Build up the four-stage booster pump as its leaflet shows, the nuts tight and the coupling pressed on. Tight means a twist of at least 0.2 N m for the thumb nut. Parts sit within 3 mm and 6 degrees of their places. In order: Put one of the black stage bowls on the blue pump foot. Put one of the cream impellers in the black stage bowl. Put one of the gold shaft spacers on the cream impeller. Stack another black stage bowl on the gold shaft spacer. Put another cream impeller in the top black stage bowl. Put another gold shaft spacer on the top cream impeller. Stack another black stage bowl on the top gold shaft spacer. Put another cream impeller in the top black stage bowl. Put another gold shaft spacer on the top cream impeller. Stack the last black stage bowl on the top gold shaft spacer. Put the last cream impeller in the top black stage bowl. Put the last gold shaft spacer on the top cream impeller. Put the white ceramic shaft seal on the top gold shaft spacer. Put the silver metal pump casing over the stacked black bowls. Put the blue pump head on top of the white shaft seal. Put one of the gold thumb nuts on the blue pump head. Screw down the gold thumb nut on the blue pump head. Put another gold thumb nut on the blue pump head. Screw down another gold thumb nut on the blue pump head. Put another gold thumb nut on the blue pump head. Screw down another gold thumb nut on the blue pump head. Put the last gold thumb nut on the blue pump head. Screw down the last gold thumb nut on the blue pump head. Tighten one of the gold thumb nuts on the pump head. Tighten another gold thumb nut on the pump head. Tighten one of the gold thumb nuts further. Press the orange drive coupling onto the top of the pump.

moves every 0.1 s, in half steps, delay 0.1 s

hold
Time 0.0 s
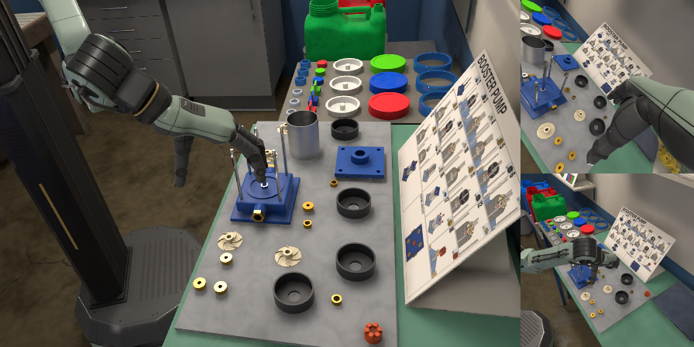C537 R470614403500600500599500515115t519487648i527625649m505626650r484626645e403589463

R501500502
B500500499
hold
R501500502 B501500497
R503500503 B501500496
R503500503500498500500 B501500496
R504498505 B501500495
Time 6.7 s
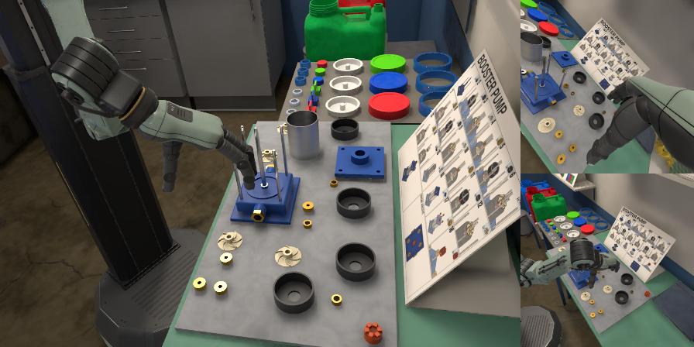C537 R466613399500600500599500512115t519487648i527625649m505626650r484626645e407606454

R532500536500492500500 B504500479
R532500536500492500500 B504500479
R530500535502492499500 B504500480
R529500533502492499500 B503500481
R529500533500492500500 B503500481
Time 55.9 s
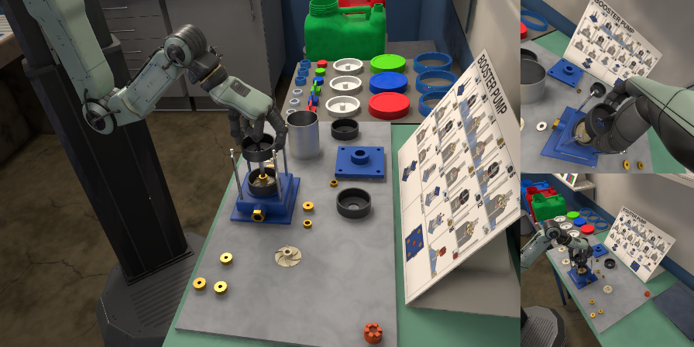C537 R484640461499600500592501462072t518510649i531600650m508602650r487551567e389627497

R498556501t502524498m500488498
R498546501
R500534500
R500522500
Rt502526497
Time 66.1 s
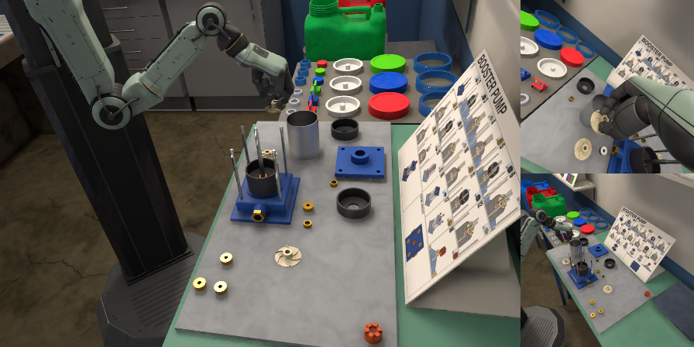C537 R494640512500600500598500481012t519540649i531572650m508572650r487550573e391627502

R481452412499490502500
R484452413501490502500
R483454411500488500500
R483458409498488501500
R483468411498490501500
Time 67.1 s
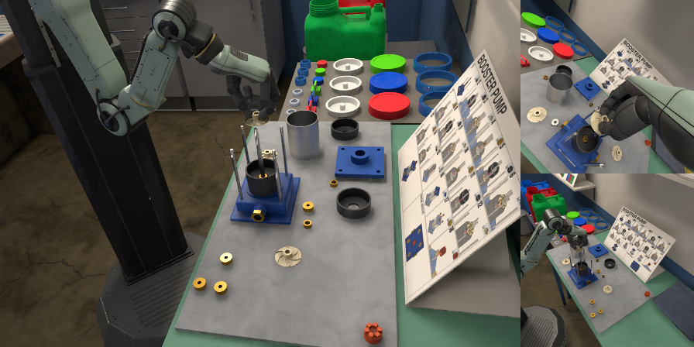C537 R485621465500600500600500505012t519540649i531572650m508572650r487550573e402625489

R497500482498492501500
hold
hold
hold
hold
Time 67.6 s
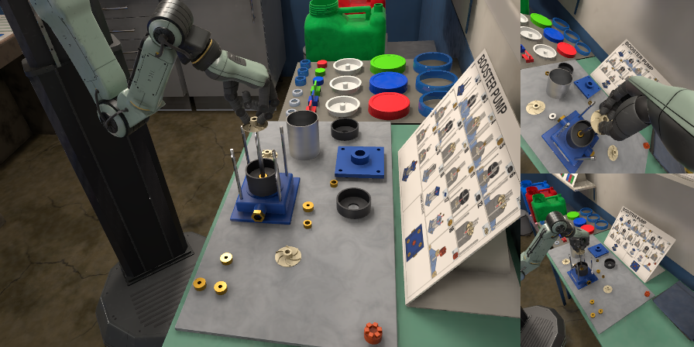C537 R484621461500600500599500510012t519540649i531572650m508572650r487550573e403624486

hold
hold
hold
R500506500500496500500
R500514500500494500500
R500516500
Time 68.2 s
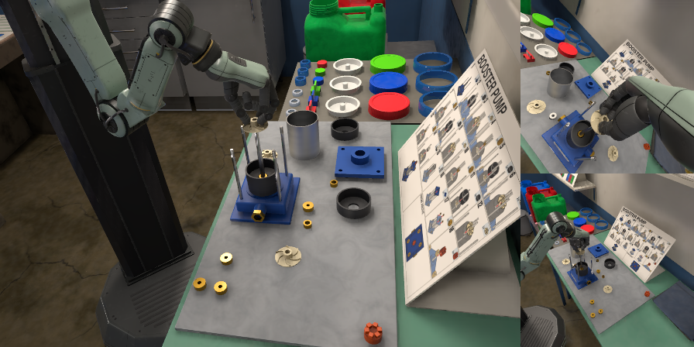C537 R484622461500600500599500512012t519540649i531572650m508572650r487550573e403624486

R500516500
R500518500
R500524500
R500538500
R500548500
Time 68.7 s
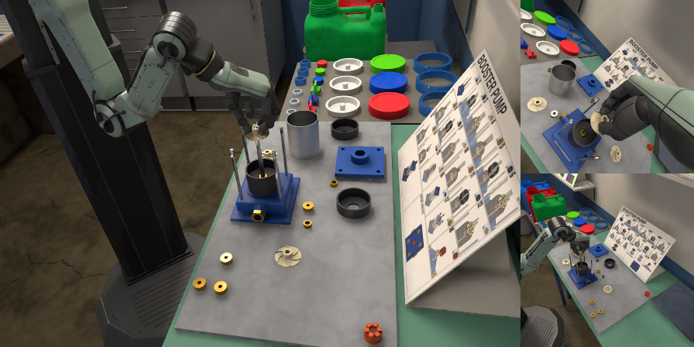C537 R484628461500600500599500513012t519540649i531572650m508572650r487550573e400625488

R500548500
R498544501
R500536500
R500530500
R500534500
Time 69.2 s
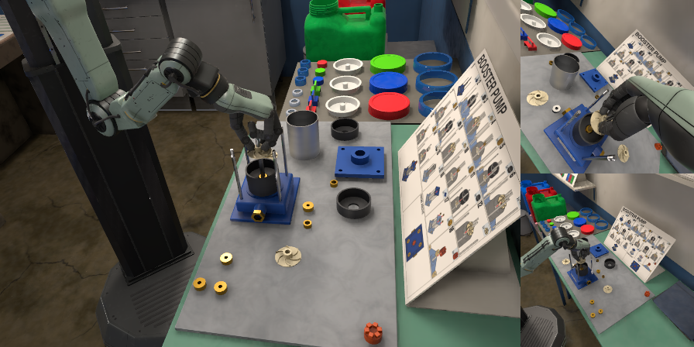C537 R484640461500600500599500513012t519540649i531572650m508572650r487550573e393626493

R500540500
R501544502
R501544502
R500534500t501503499r500499501
R500522500
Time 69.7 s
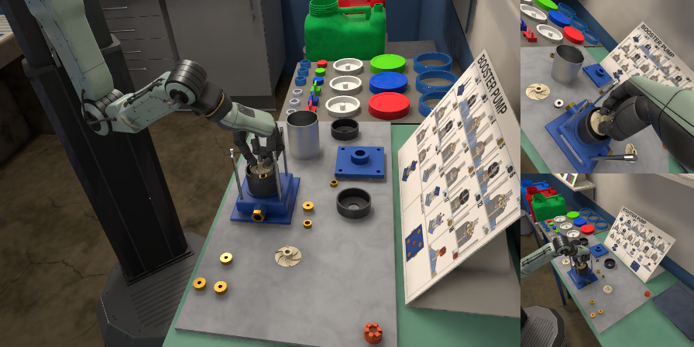C537 R484652461500600500599500513012t519540649i531572650m508572650r487550573e389627496

R500510500
hold
hold
Rt500503500
Rt500501500m500499500
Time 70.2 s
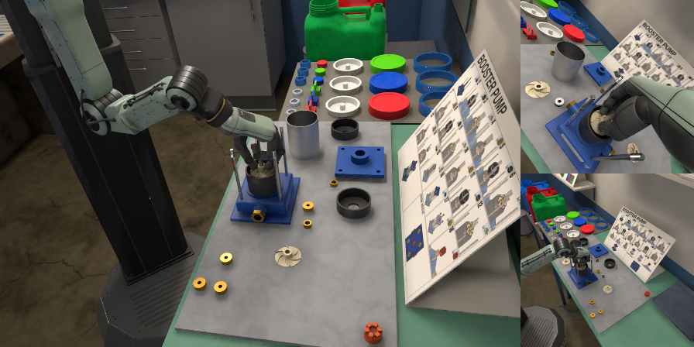C537 R484653461500600500599500513012t519540648i531572650m508572650r487549574e388627496

Rt500499500i500501500m500501500
hold
Rt500499500i500502500m500501500
Rt500499500m500502500
R500498500
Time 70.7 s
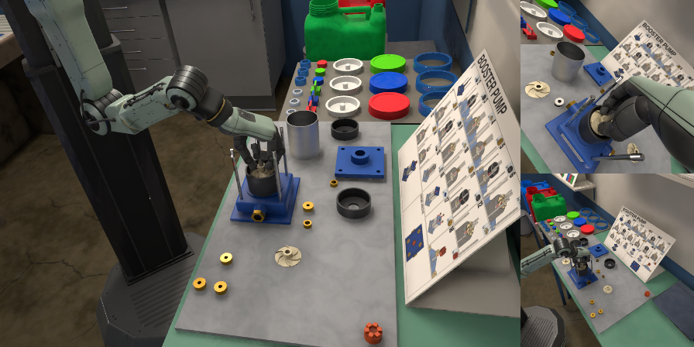C537 R484653461500600500599500513015t519538649i531573650m508573650r487549574e388627496

R500482500
R500462500i500501500m500501500r500500502
R500438500r500500504
R501418502r500500504
R505408511r500500503
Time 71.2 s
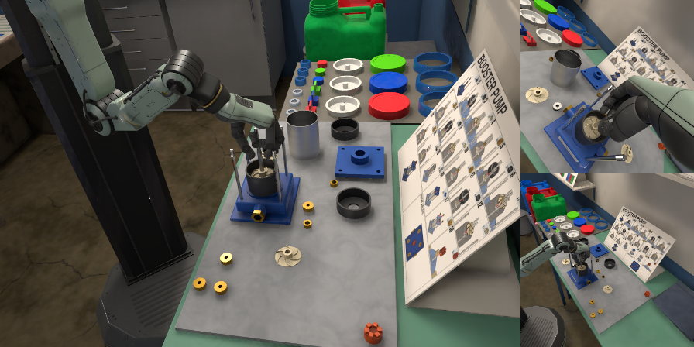C537 R484643461501600500599499512018t519538649i531575650m508575650r487549577e390627495

R514414525501502502500t500499500
R529448554501506502500
R541486579502512501500r500500501
R547508590502514499500
R547518590500512500500
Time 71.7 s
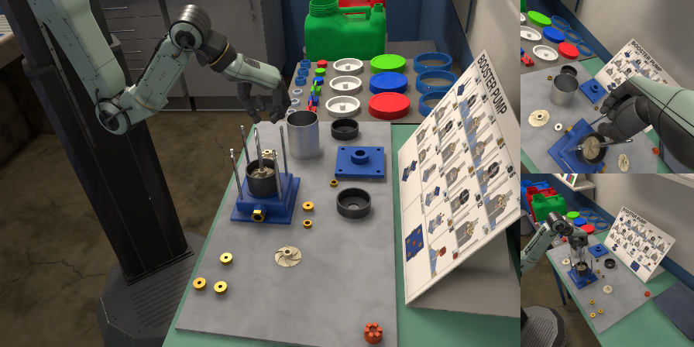C537 R491629475500600500600500506019t519537649i531575650m508575650r487549579e400625492

R544528589500512500500
R545534586501514498500
R545536586501514498500
R544536589500512500500
R544534587499512498500
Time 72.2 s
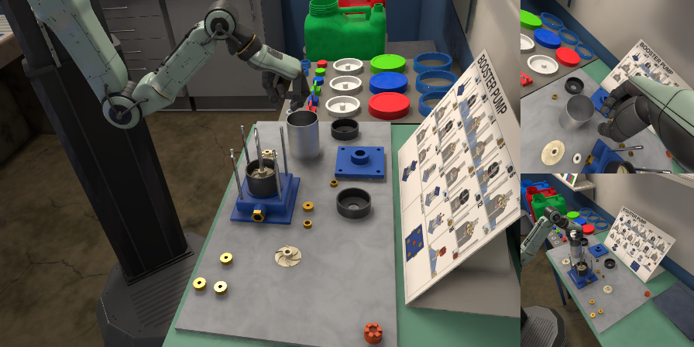C537 R504637499499600500600501493019t519537649i531575650m508575650r487549580e401626499

R545534586501512498500
R545536586502512499500
R545538586501514498500
R544542583501514498500
R539548578499512498500
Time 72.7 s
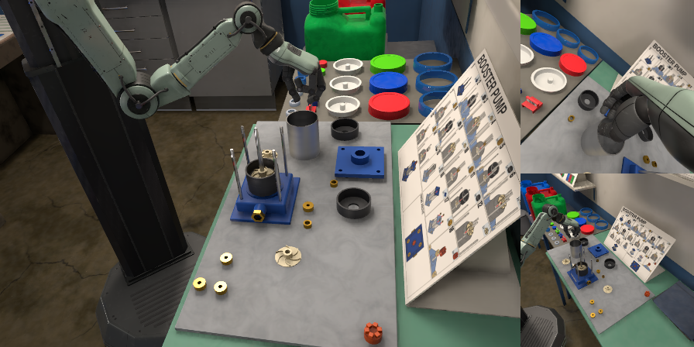C537 R516647524500600500598500480019t519537649i531575650m508575650r487549580e408624506

R528560558499512498500
R517570535502512499500
R509566516502512499500
R503554503501512498500
R500540500501510498500
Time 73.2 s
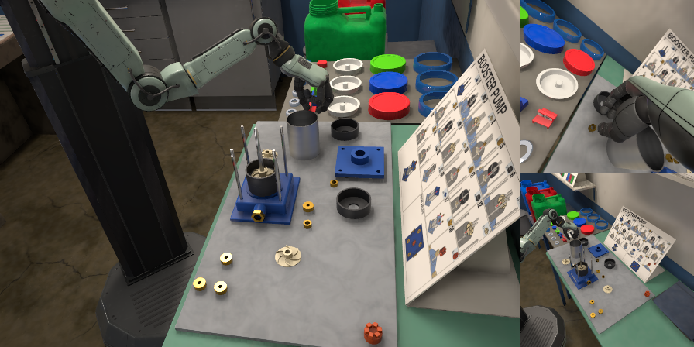C537 R522663535499600500595501469019t519537649i531575650m508575650r487549580e413622512

R499528498500508500500
hold
R500502500
hold
hold
hold
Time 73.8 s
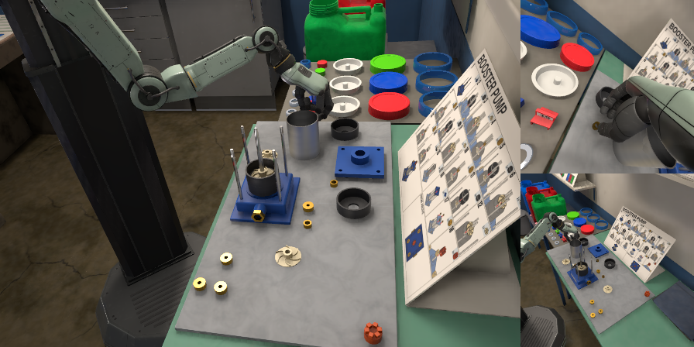C537 R522668535500600500593500464019t519537649i531575650m508575650r487549580e413622512

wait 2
R499516496500496500500t500497500i500503500m500503500
R498532494499494498500
R498538494500494500500
R497538497500494500500
R498530499
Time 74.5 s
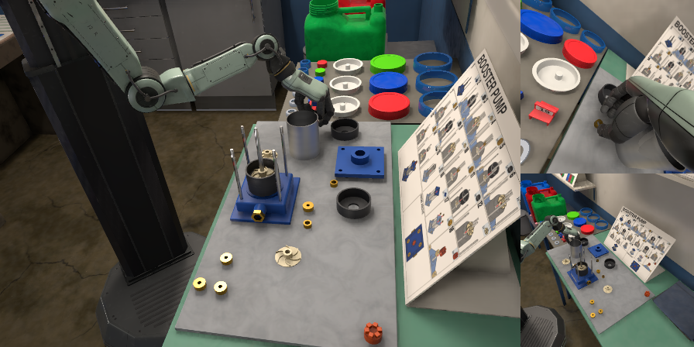C537 R522674534500600500595500468024t519534649i531577650m508578650r487549580e411622511

R499522498
R499514498
R500510500
hold
hold
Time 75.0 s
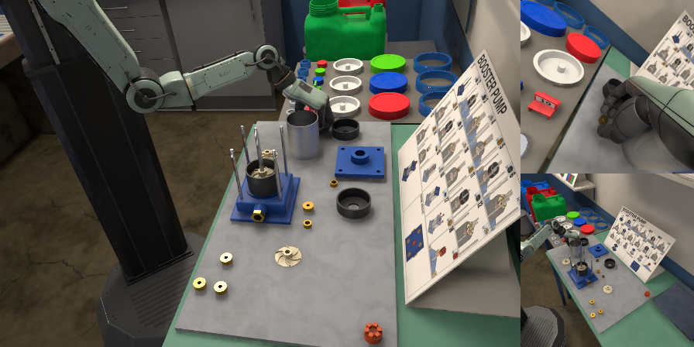C537 R522679534500600500595500469025t519534649i531578650m508578650r487549580e410623511

R500502500t501503500i500499500m500498500
Rt501506500i500496500m500495500
hold
Rt501507500i500496500m500495500
Rt501507499i500496500m500495500
Rt501507499i500496500
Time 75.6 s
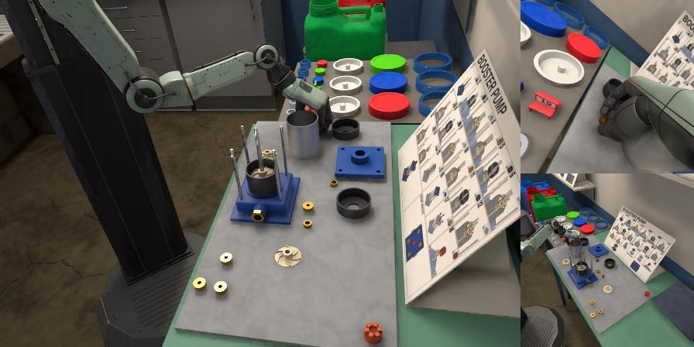C537 R522679534500600500595500469017t519536649i531574650m508573650r487549580e411623511

Rt501505499i499500500m500499500
Rt501508498i499499500m500498499r500500498
R500500500t501510497i500499499r500500496
R500486500t501508498i500498499
R500466500i500497499m499497499r500500496
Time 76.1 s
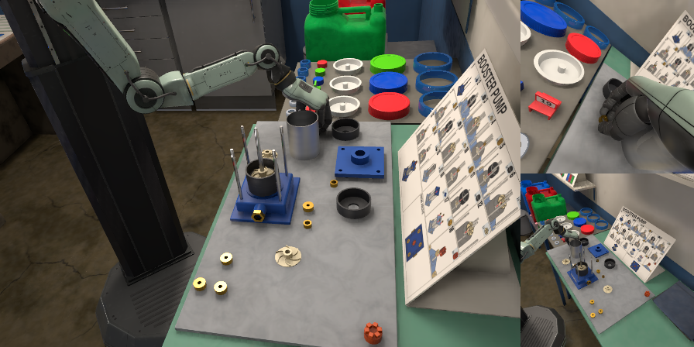C537 R522679534500600500595500469012t519540649i530572650m509570650r487549579e410623511

R500442500t500504499m499498499r500500497
R499422496r500501497
R493410485500502500500
R485406473
R476414455501502502500
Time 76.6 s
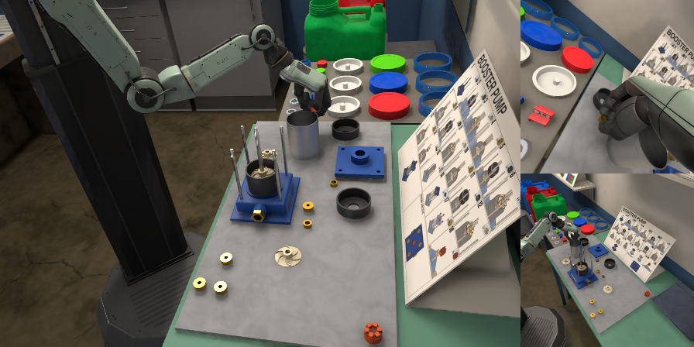C537 R522665533501600500595499469010t519541648i531572650m508569650r487549573e411623511

R469424439
R463434428
R459440422499502502500i499496499
R459444421
R459444421
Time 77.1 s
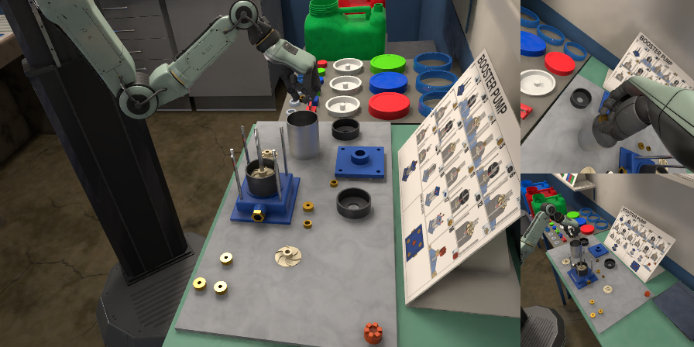C537 R512641516501600500594499467010t519541648i531572650m508569649r487550573e407624506

R458444419499502502500
R458446419
R458452417500502500500
R455460414
R453474410499502502500
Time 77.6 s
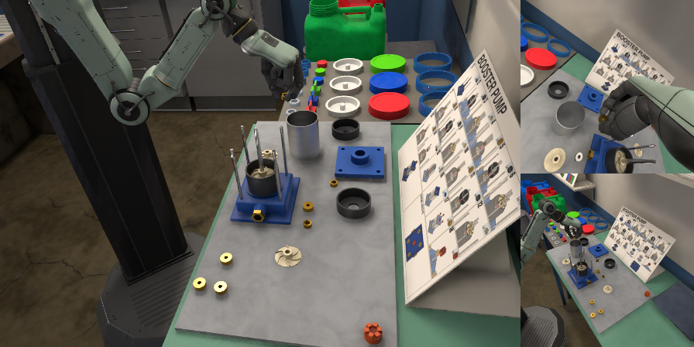C537 R501626494501600501594499466010t519541648i531572650m508569649r487550573e405625500

R453488408499504502500
R455496414
R459498422
R466500437499502502500
R473500452
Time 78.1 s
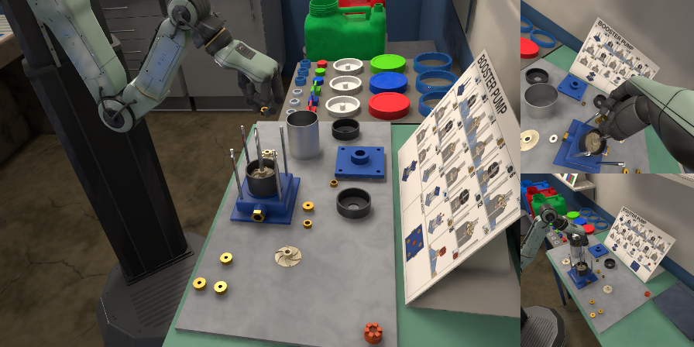C537 R489623470501600501593500464010t519541648i531572650m508569649r487550573e400626495

R483500465498502501500
R489500476
R495500489
hold
R500500500500502500500
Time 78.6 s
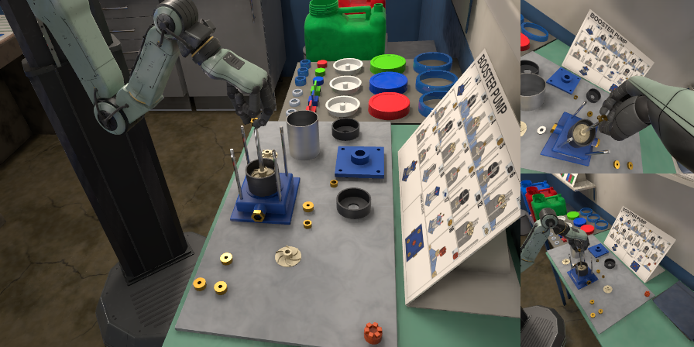C537 R484623461500600500593500463010t519541648i531572650m508569649r487550573e398626493

hold
hold
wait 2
R501502498
R501504498
R501508498
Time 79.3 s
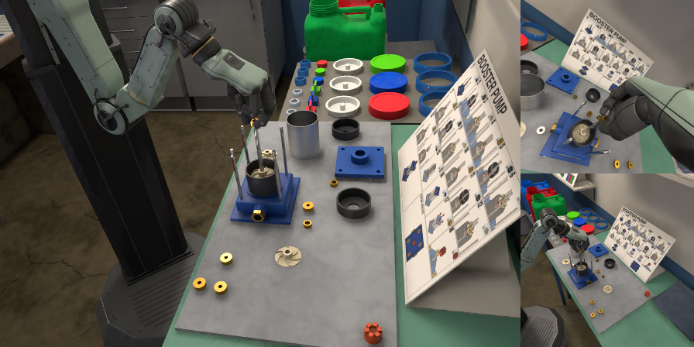C537 R484623461500600500593500462010t519541648i531572650m508569649r487550573e398626493

R499514498
R498516501
R500516500
R500524500
R500534500
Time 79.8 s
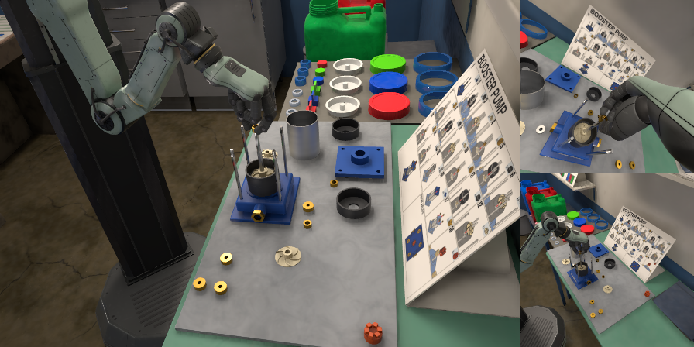C537 R484627460500600500593500462010t519541648i531572650m508569649r487550573e396626494

R500548500
R500560500
R498566501
R498566501
R500558500
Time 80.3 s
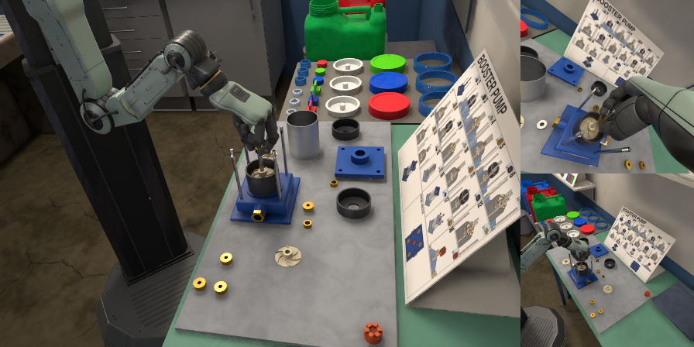C537 R484643460500600500593500462010t519541648i531572650m508569649r487550573e387627498

R500548500
R501536502
R501524502
R500512500
hold
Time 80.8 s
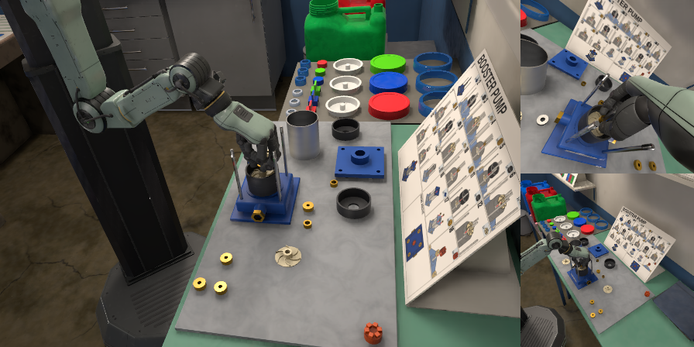C537 R484653460500600500593500462010t518541648i531571650m508569649r487550573e382627500

Ri500498499
hold
Rt501503500
R501498502t500501500i500499500
R501494502t500499500i499500500m500501500
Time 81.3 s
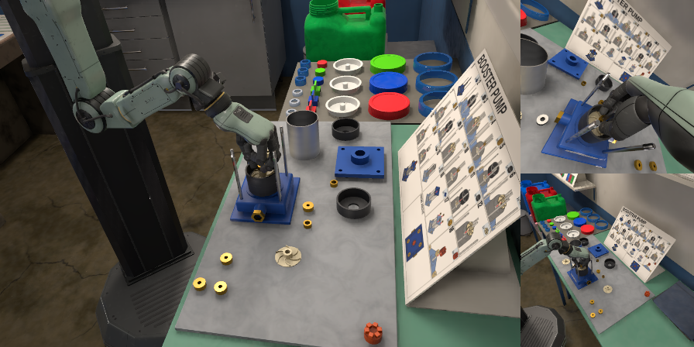C537 R484653460500600500593500462011t518540649i531572650m508569649r487550573e381627501

R500480500i500501500
R500462500m500501500
R500436500t501497500i500504500m500505500r500499502
R502414501t501494500i500507500m500508500r500499504
R512408511t501491500i500509500m500511500r500499505
